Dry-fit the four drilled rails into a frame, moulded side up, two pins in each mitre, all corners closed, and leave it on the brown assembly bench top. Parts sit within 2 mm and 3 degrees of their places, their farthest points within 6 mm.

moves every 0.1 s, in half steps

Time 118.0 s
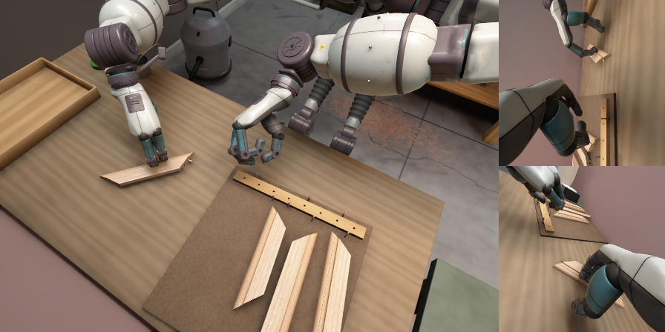C555 R445652369502600498535497406049t521522653i530591653m506590653e435623502 L509639349514570430594512531004t524459633i527425635m509446592e622560347

Ri500507502m500508502
Rm500508502
Ri501508502m500509502
hold
Ri501508503m500510503
Ri501509503
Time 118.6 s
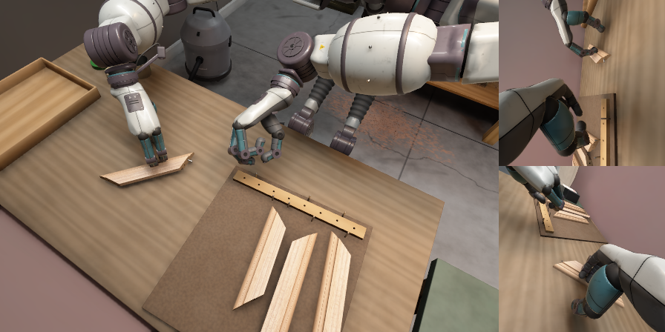C555 R445652369503600498534497406050t521522653i530592654m506592654e435623503 L509639349514570430594512531004t524459633i527425635m509446592e622560347

R501552497
R500558496m499510502
R502562495i500509501
hold
Ri500510502
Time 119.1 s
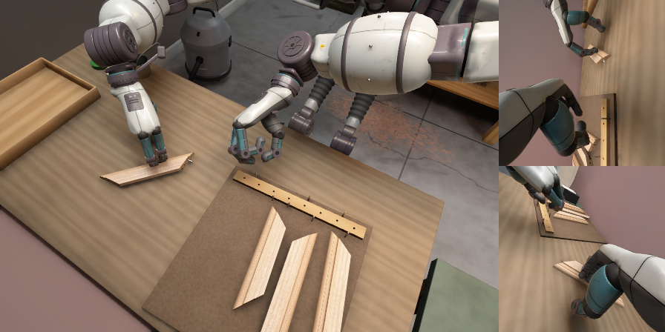C555 R445652369503600497534496406051t521522653i530592654m506593654e435623503 L509638349514570430594512531004t524459633i527425635m509446592e622560347

R500562496m500511502
Ri501511502
hold
Ri501512501
hold
hold
